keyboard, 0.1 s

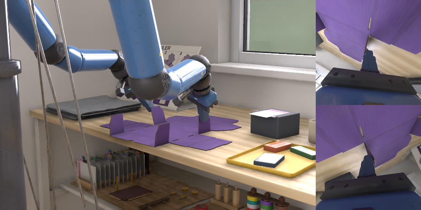R 151 333 1567, 15 81 57, -66 -34 67, 0. L -32 333 1748, 56 81 14, -67 35 66, 0. Base. Camera 1166, 0 18 98, 100 1 0

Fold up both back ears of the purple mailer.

R> a9 f8 w10 i1 j1 L> d10 f8 s11
